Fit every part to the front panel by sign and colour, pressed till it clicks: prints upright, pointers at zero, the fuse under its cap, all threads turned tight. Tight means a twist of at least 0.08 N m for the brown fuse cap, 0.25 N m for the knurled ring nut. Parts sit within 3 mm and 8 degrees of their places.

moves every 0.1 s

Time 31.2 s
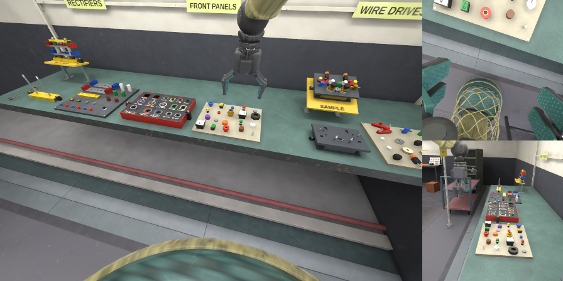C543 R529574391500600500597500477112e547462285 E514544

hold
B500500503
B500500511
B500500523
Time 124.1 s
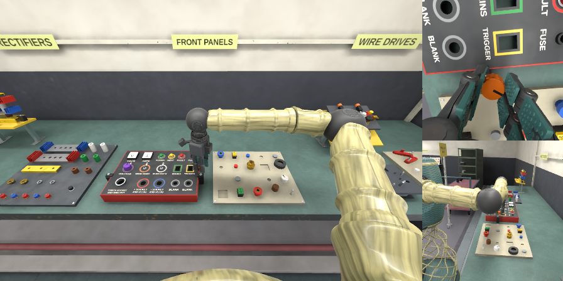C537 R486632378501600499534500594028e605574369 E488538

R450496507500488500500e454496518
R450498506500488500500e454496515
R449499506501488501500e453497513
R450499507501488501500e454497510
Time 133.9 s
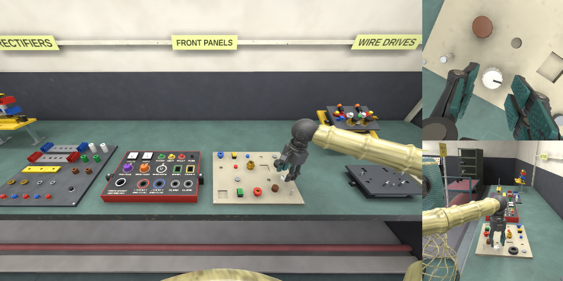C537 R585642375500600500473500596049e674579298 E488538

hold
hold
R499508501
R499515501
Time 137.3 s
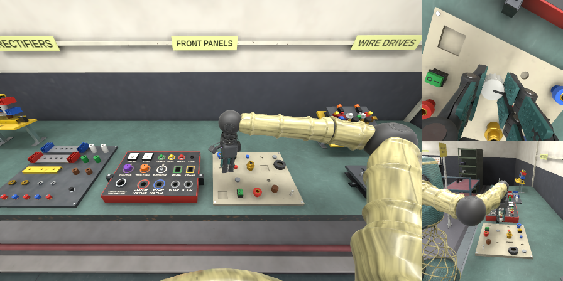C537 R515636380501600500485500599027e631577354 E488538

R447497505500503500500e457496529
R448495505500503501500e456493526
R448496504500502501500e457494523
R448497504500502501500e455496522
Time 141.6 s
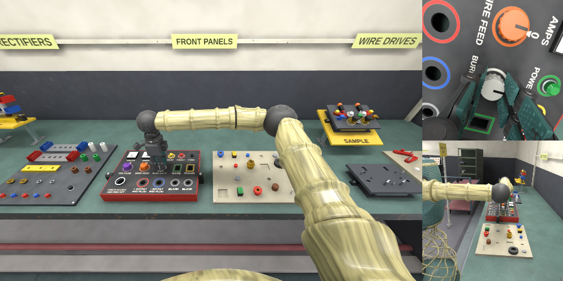C537 R441639385500600500499500600027e560577379 E488538

R499502501
R499501501e502499500
hold
R499500501
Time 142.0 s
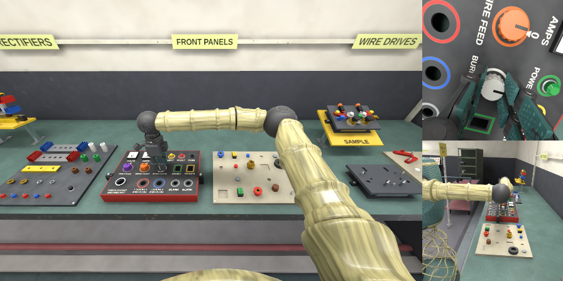C537 R441640385500600500499500600027e561578379 E488538

hold
hold
R499500501499500500513
hold
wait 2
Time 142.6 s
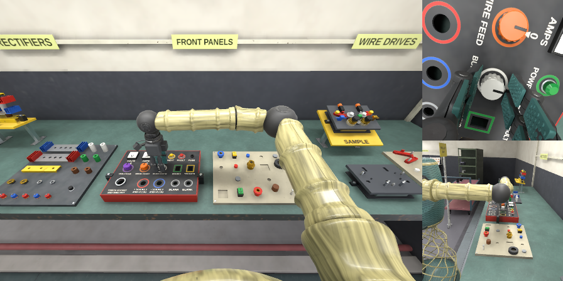C537 R441639385500600500499500600040e561578379 E488538

hold
hold
R499495500
R502487500
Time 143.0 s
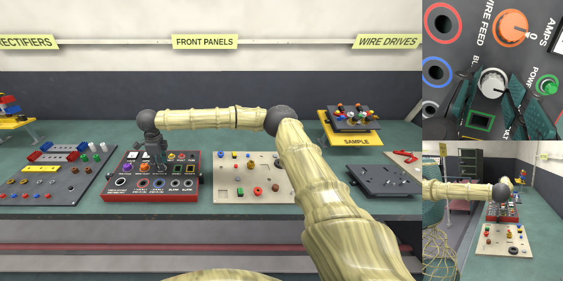C537 R441637384500600499499501600040e561577379 E488538

R513483496e516488498
R526484492e529489497
R538492489e540492495
R544498488500500500504e546494493
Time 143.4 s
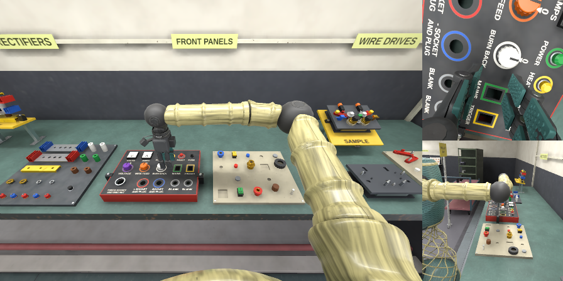C537 R454631380500600500499500600040e571572378 E488538

R547505486e547501491
R547504486e548499488
R547506485e548500487
R547506486e549499484
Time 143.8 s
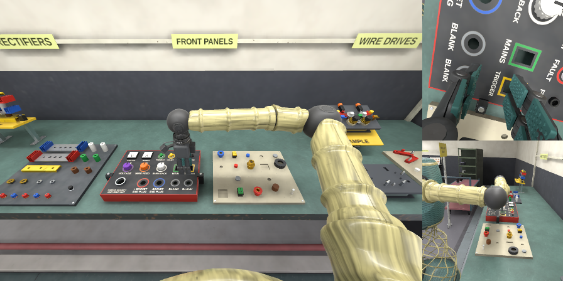C537 R475633374499600500499500600044e592575373 E488538

R547504486e547497482
R547507485e546501480
R547504487e548499477
R547506485e547501475
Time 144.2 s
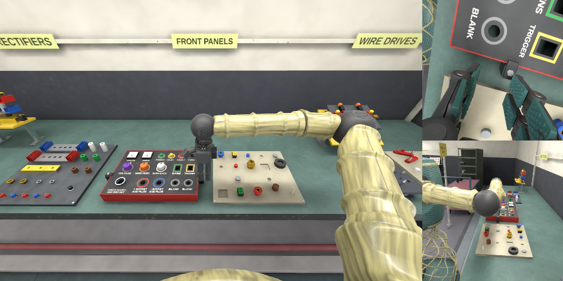C537 R496634367499600500499500600044e614574365 E488538

R546505485e547500472
R546505486e546499470
R547507486e547502466
R546505487e544500464
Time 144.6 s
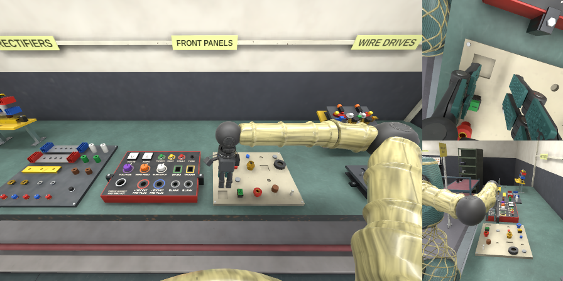C537 R517637361499600500499500600044e634577352 E488538

R542507487e541502464
R535506490e535499467
R524508493e524502476
R513509496
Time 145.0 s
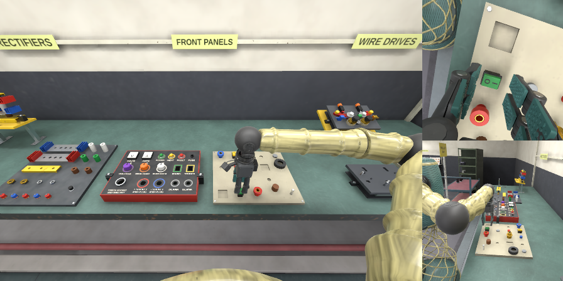C537 R531639356499600500499500600044e648578339 E488538

R505506499
hold
R500501501
hold
R499503501
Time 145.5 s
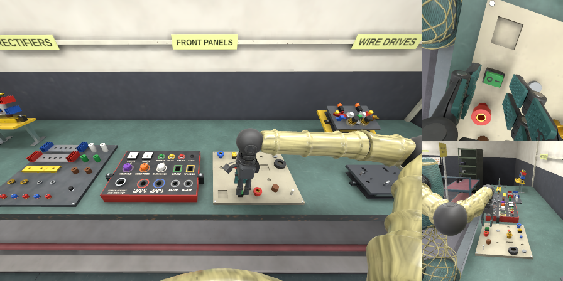C537 R532640356500600500499500600044e650579337 E488538

R499512502
R500520502
R500517502
R499509501
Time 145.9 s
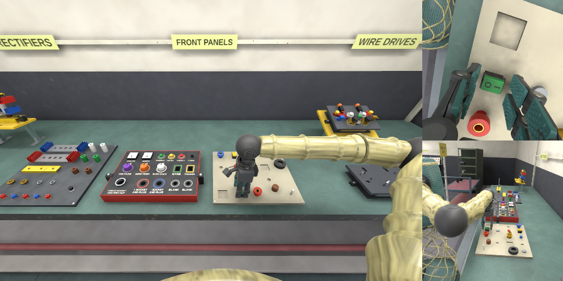C537 R532646356500600499499501600044e649580337 E488538

R499504500
hold
hold
R499502501500500500460
R499502501500500500460
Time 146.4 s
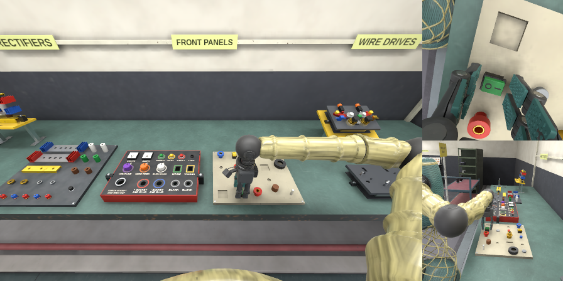C537 R531646356500600500499500600042e649581338 E488538

R500501501500500500460
R500501501500500500473
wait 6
R499501501
hold
R499501501
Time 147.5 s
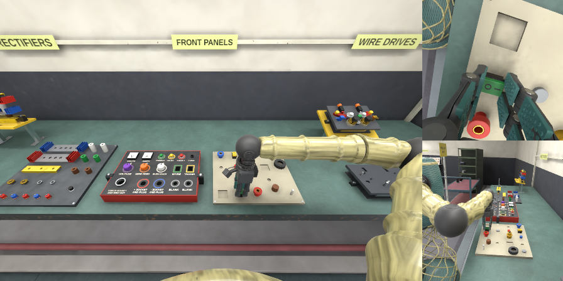C537 R531646356500600500499500600027e649580337 E488538

hold
hold
R499494501
R498485502
R490477504e494492506
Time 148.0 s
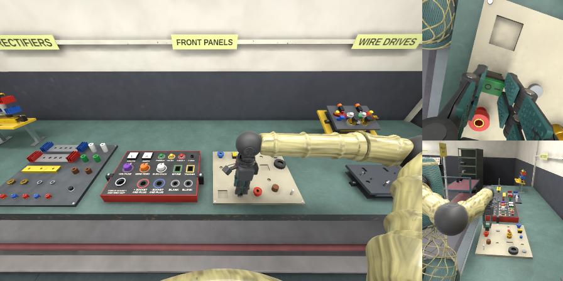C537 R531641357500600500499500600027e649579338 E488538

R480473508
R468478514
R459484518e465489532
R455490519e460493533
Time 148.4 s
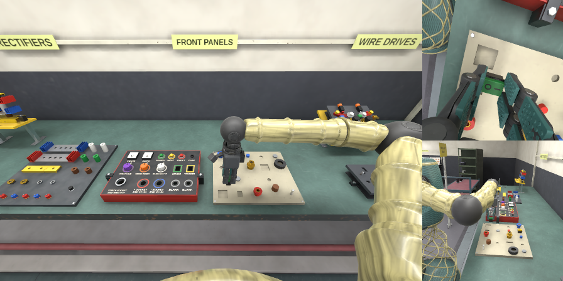C537 R516631362500600499499501600027e637574349 E488538

R454493519e459494531
R454494519e457494529
R454494519e457493526
R454495519e459493523
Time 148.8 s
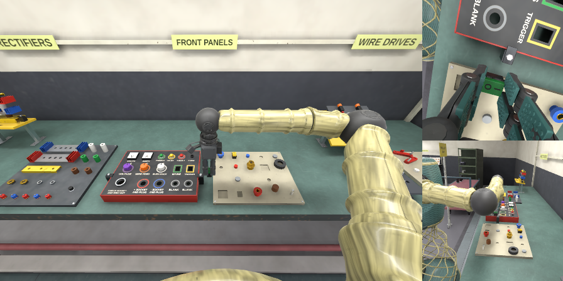C537 R496628370501600499499501600027e618572363 E488538

R454495519e457493521
R454494520e457493519
R454495520e457495517
R454497520e457495515
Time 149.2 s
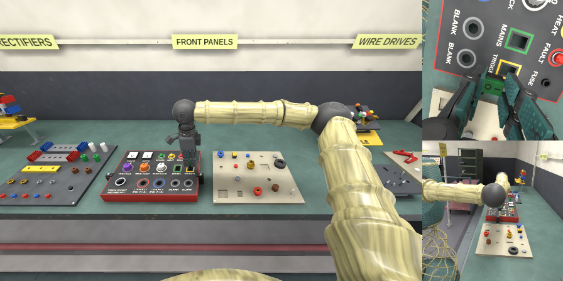C537 R475625379500600499499501600027e597571372 E488538

R456502519e457497513
R462512516e464502510
R472521513e476504506
R485522508e487507503
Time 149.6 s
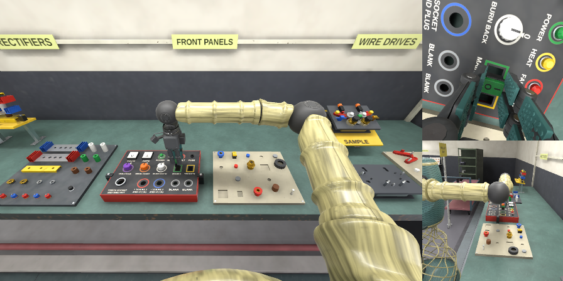C537 R461630384500600499499501600027e581571376 E488538

R495517504
R500510502
R500506500
hold
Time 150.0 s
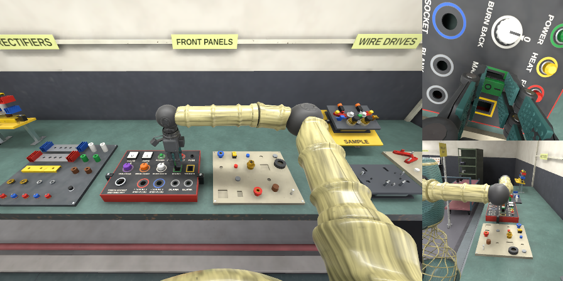C537 R460633385500600500499500600027e580574377 E488538

R500502501
hold
hold
R500504501
R501506501
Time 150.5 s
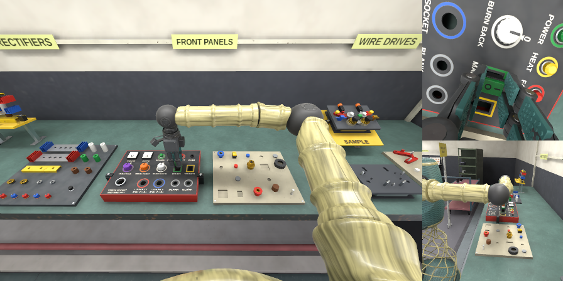C537 R460634385500600500499500600027e580574377 E488538

R501509501
R500511501
R499508501
hold
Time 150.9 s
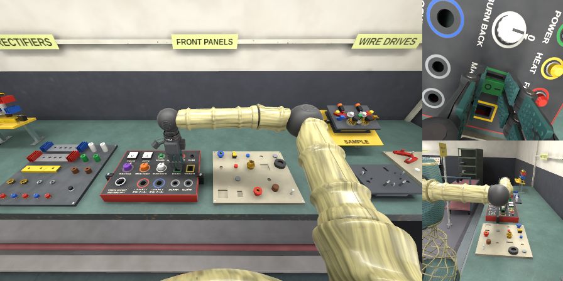C537 R460637385500600500499500600027e580575376 E488538

hold
R500506501e502502501
R500512501e501505501
R499514502e501503501
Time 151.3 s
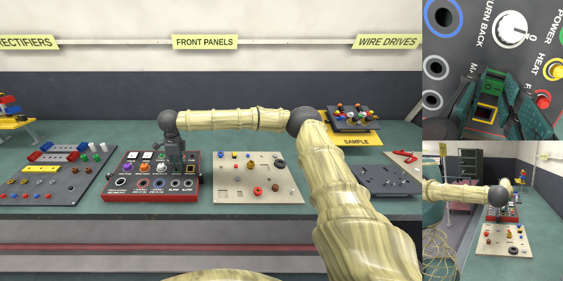C537 R460639385500600500499500600027e580577377 E488538

R499513501e501504500
R500513501
R500517501
R500518501
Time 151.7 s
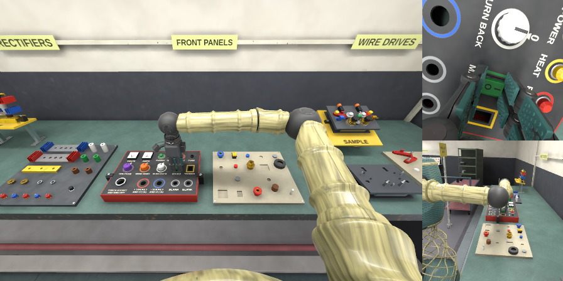C537 R460641385500600500499500600027e580578377 E488538

hold
hold
R500510501
R500504501
R500501501
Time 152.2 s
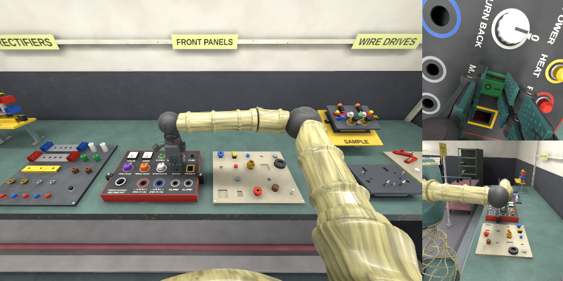C537 R460640385500600500499500600027e580577377 E488538

R500500501e500498501
hold
hold
hold
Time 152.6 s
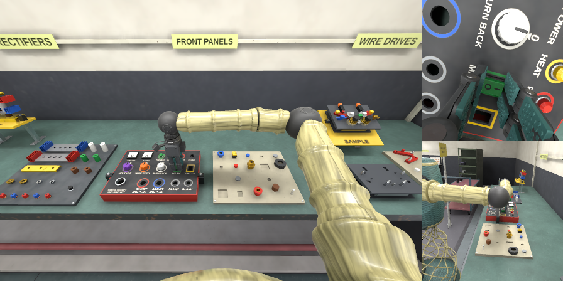C537 R460640385500600500499500600027e580578377 E488538

R499500501500500500510
R499500501500500500509
R500500501
hold
hold
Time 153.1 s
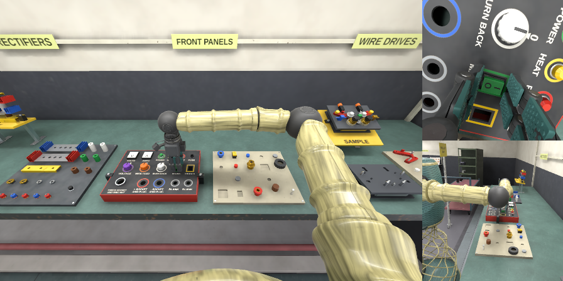C537 R461640385500600500499500600036e580577377 E488538

R499502501
hold
hold
hold
R501494502
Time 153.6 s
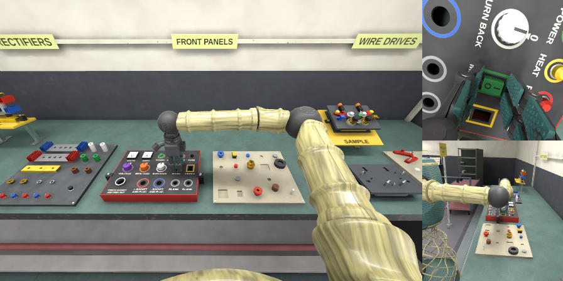C537 R460639385500600500499500600036e580577377 E488538

R505487503
R517486507e518491496
R529489513e529494492
R539496518e538494489
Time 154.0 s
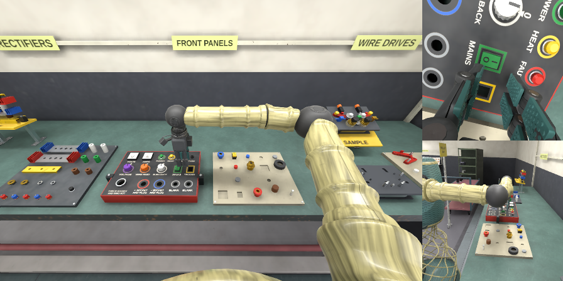C537 R470634389500600500499500600036e587574375 E488538

R545501520499500499508e541498487
R547502521e543499485
R546505520500500500500e543498483
R546506520e541498482
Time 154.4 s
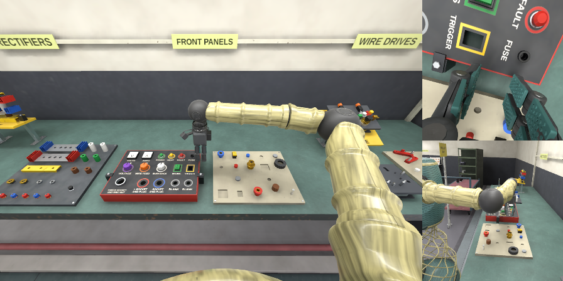C537 R491634398500600500499500600044e604574369 E488538

R547505520e540500481
R547504520e536499481
R546505520e535498480
R546505521e533502480
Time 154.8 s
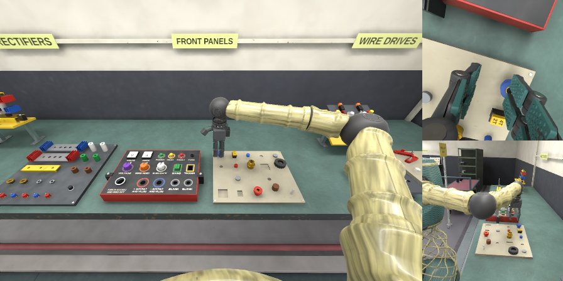C537 R512635406500600500499500600044e620575361 E488538

R546504521e531501480
R541506518e528500481
R535508515
R524509511
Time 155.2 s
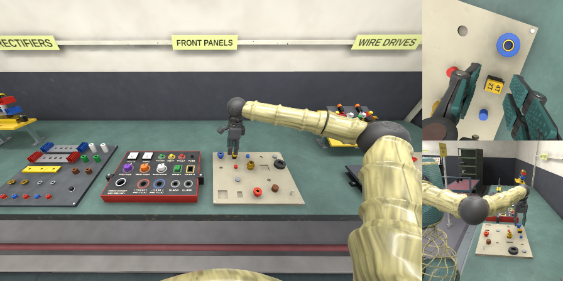C537 R529639413500600500499500600044e631578354 E488538

R513509507
R505506504
hold
hold
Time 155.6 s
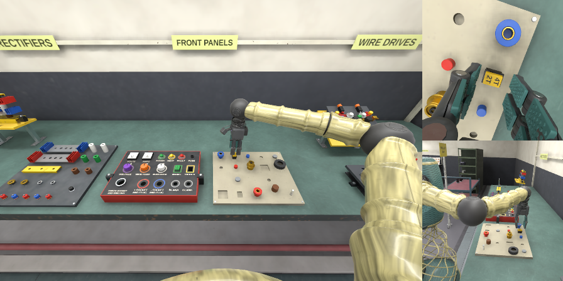C537 R531640415500600500499500600044e633578353 E488538

R499512501
R500521501e503508497
R500519501
R500511501
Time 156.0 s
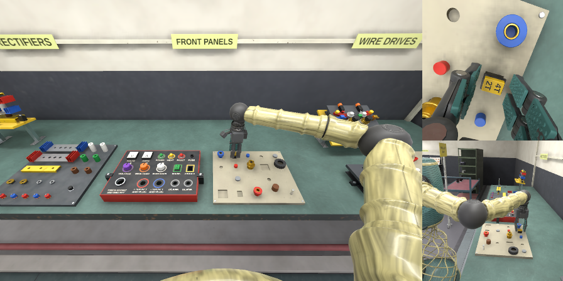C537 R531646414500600500499500600044e632580353 E488538

hold
hold
R499502501500500500460
R499502501500500500460
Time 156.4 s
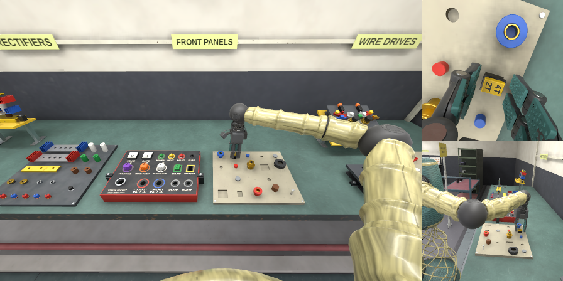C537 R531646414500600500499500600044e632580353 E488538

R499502501500500500460
hold
hold
R500501501500500500464
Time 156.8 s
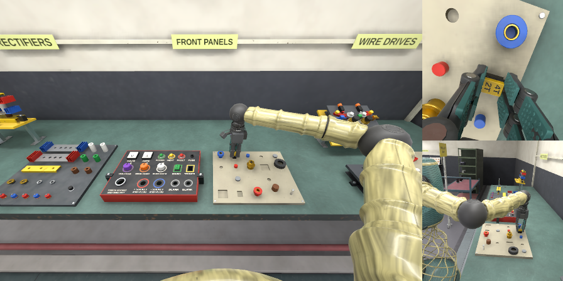C537 R531646415500600500499500600027e632580353 E488538

hold
hold
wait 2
R499494501
R498485500
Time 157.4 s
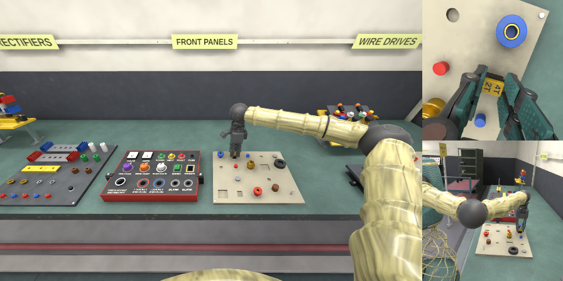C537 R531645414500600500499500600027e632579353 E488538

R491477496
R482474491e494489504
R471477486e490491507
R463484482e484490511
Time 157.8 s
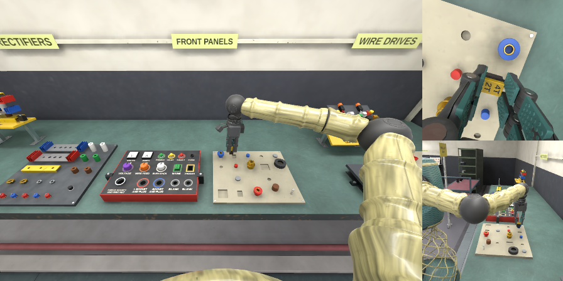C537 R524633410500600500499500600027e629574355 E488538

R459489481e481492513
R458492480e480493513
R459495479e476494514
R459494480499500500500e475493514
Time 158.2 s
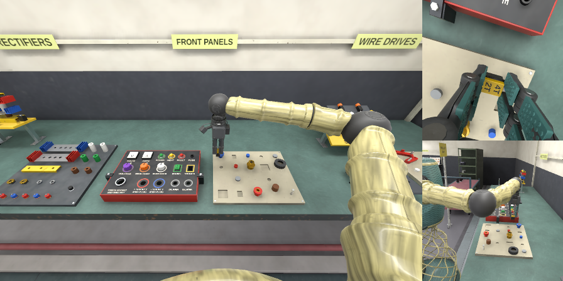C537 R506629401500600500499500600027e618573362 E488538

R458495480e474495514
R458495480e474494513
R458497479e471492513
R459499480e469496513
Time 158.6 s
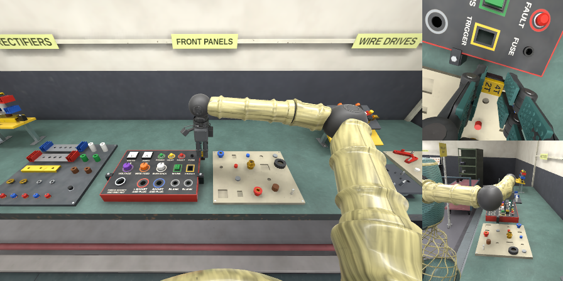C537 R488626391500600500499500600027e605571369 E488538

R464507483e472500511
R471516486e479503508
R483519492e489504504
R493516498e498504501
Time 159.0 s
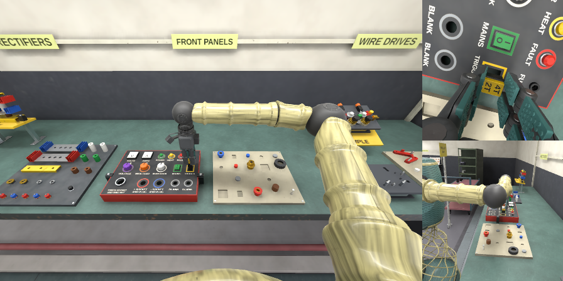C537 R476630385500600500499500600027e594572373 E488538

R499510500e503502499
Re503500499
hold
hold
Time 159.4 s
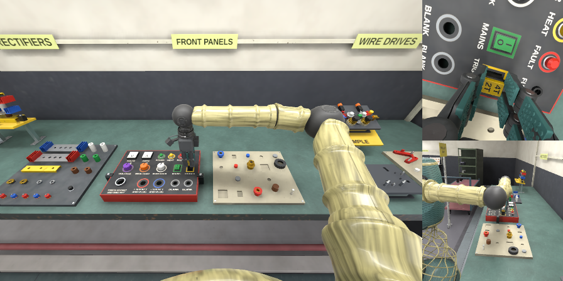C537 R475633385500600500499500600027e594574373 E488538

hold
hold
R499504501
R499506502
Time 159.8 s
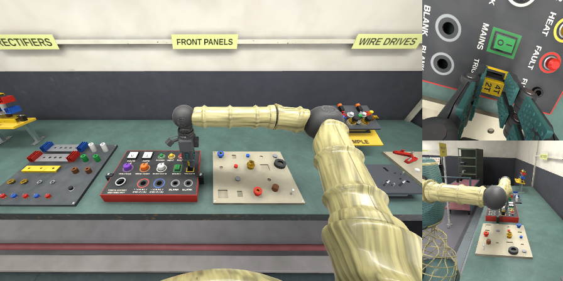C537 R475634385500600500499500600027e594574373 E488538

R500509502
R500511501
R500508500
R499504501
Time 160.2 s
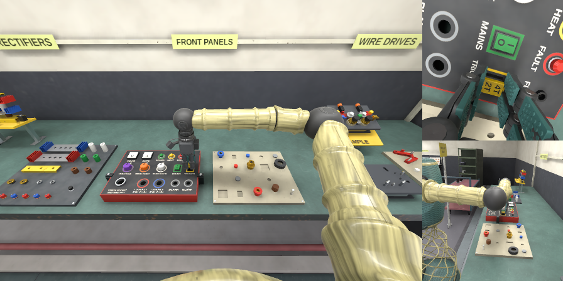C537 R475637385500600500499500600027e594575373 E488538

hold
hold
R500506501
R500511501
R499514501
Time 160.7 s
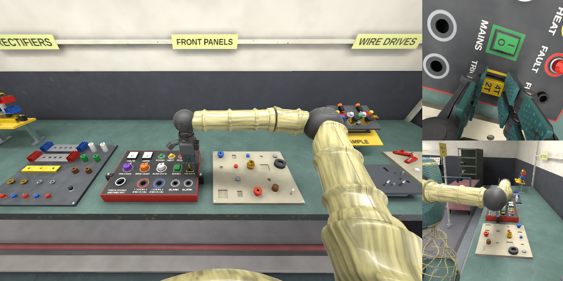C537 R475639385500600500499500600027e594576373 E488538

R499513501e502506500
R499513501
R499517501
R499518501
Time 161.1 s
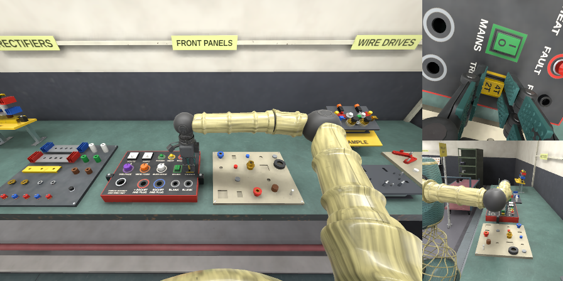C537 R475641385500600500499500600027e594578374 E488538

hold
hold
R500511501
R500504501
R499501501e502500500
